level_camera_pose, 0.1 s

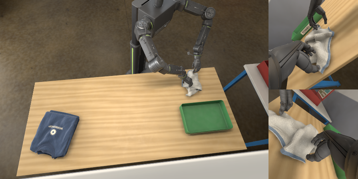R 503 1261 684, 8 100 -3, 94 -8 -33, 41, tips 11 12 104, 18 66 106, 3 66 106, -10 66 102, -23 68 92. L 593 1261 842, 1 100 -8, -9 8 99, 42, tips 11 -12 103, 20 -67 108, 3 -66 105, -10 -66 102, -23 -68 92. Base. Camera 1320, 1 90 44, 100 -1 0
R626815421508600497594492467041t500500500i500500500m500500500r500500500l500500500 L648815461501600492491508599042t500500500i500500500m500500500r500500500l500500500 B500500500

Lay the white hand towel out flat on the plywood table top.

R627815421510599497595490472040t501501500i499499499 L648815460500599490500510599042i499501498
